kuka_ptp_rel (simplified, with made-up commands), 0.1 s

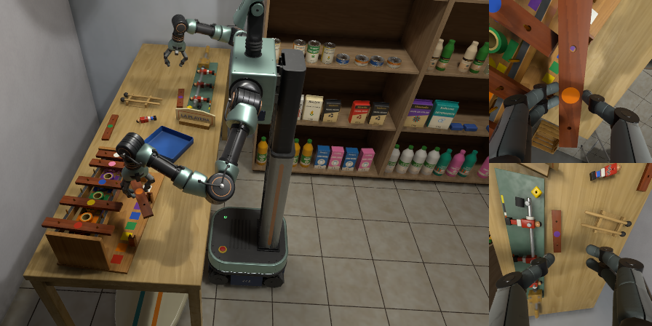R joints 11 70 113 66 -100 10, 457 -474 256, 19 -11 -98, 97 19 17, 47, tips 0 -33 145, 12 31 147, -12 32 147. L joints 15 58 108 68 -110 46, 444 428 218, 4 -10 -99, -89 -46 1, 31, tips 0 25 145, 12 -23 146, -12 -23 146. Torso joints 766. Base. Camera 84 1385 1260, -2 -74 -67, -100 -3 5

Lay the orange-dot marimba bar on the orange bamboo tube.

R: GRIP(47.3)
L: PTP_REL {A1 3.97, A2 -2.40, A3 -4.33, A4 -3.93, A5 -0.09, A6 1.53}
L: GRIP(16.0)
